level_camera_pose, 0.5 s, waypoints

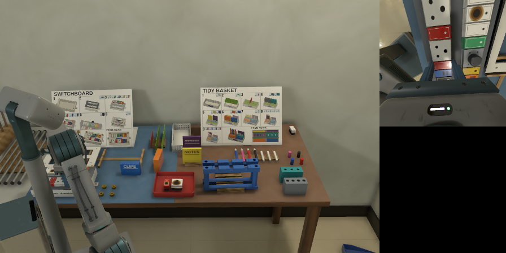R -555 1002 1157, 1 100 0, 2 0 100, 43. Base. Camera 1064, -1 54 84, 100 2 0
R361750539501600500502500600043 B500500500

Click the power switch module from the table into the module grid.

R361752539500600500502500600033
